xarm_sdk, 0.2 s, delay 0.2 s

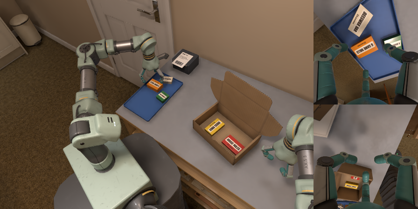R 532 -311 136, 0 0 -100, -99 16 0, 44, tips 0 -30 132, 26 15 133, -26 15 133. L 469 411 89, 0 0 -100, 24 -97 0, 95, tips 0 55 147, 48 -28 147, -48 -28 147. Base. Camera 62 -367 978, 27 55 -79, 79 -59 -14
right.set_servo_cartesian([531.8, -311.0, 136.1, -180.0, -0.3, -99.2])
right.set_gripper_position(265)
right.move_thumb(0.0, -30.1, 132.4)
right.move_index(26.1, 15.2, 132.9)
right.move_middle(-26.2, 15.1, 132.7)
left.set_servo_cartesian([469.0, 411.1, 89.3, 180.0, 0.2, 13.8])
left.set_gripper_position(567)
left.move_thumb(0.0, 55.5, 146.6)
left.move_index(47.9, -27.9, 146.9)
left.move_middle(-47.9, -27.6, 146.7)
base.move(0.0, 0.0, 0.0)

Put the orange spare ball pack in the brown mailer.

right.set_servo_cartesian([531.6, -310.9, 136.2, -180.0, -0.2, -99.2])
right.set_gripper_position(267)
right.move_thumb(0.0, -30.5, 132.9)
right.move_index(26.3, 15.4, 132.8)
right.move_middle(-26.1, 15.0, 132.7)
left.set_servo_cartesian([470.4, 409.9, 58.0, 180.1, 0.1, 13.9])
left.set_gripper_position(430)
left.move_thumb(0.0, 43.4, 146.6)
left.move_index(37.4, -21.6, 146.9)
left.move_middle(-37.5, -21.4, 146.7)
base.move(0.0, -0.1, 0.0)
